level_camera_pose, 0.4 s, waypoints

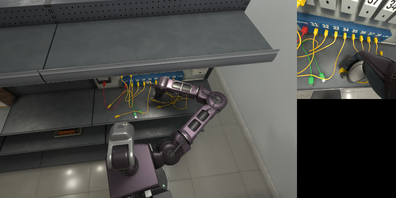R 22 816 477, -40 85 -33, 32 47 82, 9, tips 14 29 104, 18 51 106, 3 49 105, -11 44 102, -23 46 91. Base. Camera 2001, -1 87 50, 100 1 0
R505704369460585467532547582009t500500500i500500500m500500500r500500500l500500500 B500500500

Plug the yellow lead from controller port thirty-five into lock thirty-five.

R505704369460585467532547582000t500513496i499491497m500495498r500499500l500501500 B508541500
